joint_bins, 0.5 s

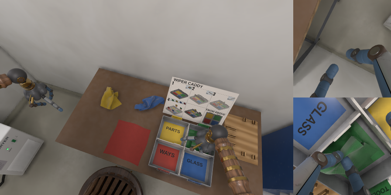R joints 82 62 -109 92 60 -73 19, 559 -522 76, 1 0 -100, 100 0 1, 0, tips 0 -9 180, 116 0 177, 2 8 179, -116 0 177. L joints 86 74 -115 103 67 -71 10, 513 541 139, -1 0 -100, -97 24 1, 30, tips 0 25 179, 146 0 157, 0 -25 179, -146 0 157. Torso joints 590. Base. Camera 257 -259 1090, 45 15 -88, 31 -95 0

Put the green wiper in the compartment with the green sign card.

131 127 126 130 126 129 128 0 128 128 128 128 128 128 128 128 128 128 128 128 128 128 128 128 128 128 128 40 128 128 128 128 128 128 128 128 128 128 128 128 128 128 128 128
